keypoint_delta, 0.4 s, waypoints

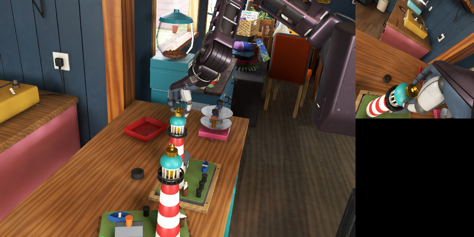R 23 376 816, 0 100 0, -73 0 68, 20, tips 13 17 104, 13 62 106, 6 37 56, -8 35 49, -18 33 45. Base. Camera 652, 2 44 90, 100 -5 0

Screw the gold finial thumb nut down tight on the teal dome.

R501500502514500537485500463t500499500i500501500m500499506r500499505l500500502 B500500500
